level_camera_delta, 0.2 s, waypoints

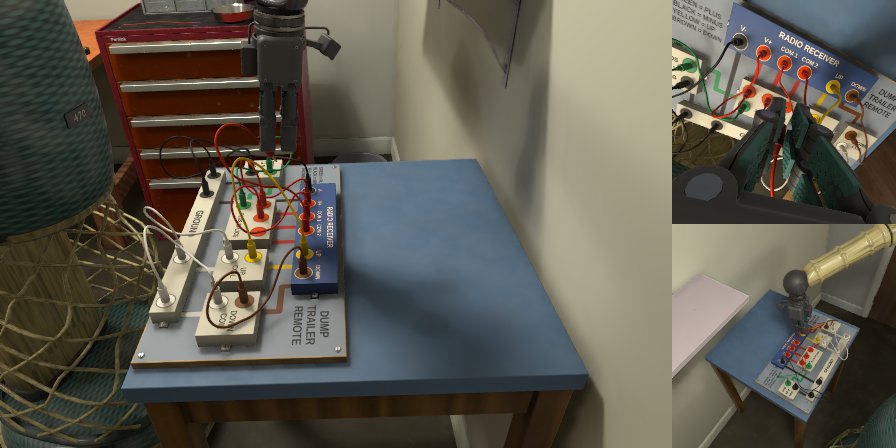R -95 304 653, -11 99 0, 15 1 -99, 10. Camera 493, -2 58 82, 100 3 0

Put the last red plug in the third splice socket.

R487536484495506531490
